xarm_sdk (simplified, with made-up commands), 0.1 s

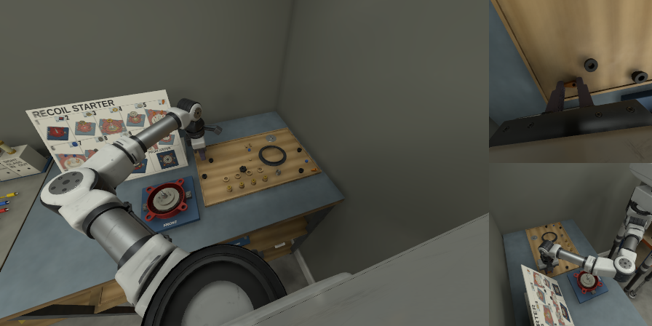R 786 -17 22, 1 -1 -100, -100 4 -1, 24. Base. Camera 243 -25 571, 61 -21 -76, -32 -95 0
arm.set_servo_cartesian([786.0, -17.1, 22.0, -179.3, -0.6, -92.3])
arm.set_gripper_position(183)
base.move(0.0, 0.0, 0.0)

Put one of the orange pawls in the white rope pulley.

arm.set_servo_cartesian([786.0, -17.1, 25.5, -179.3, -0.6, -92.3])
arm.set_gripper_position(91)
base.move(-0.2, 0.3, 0.0)
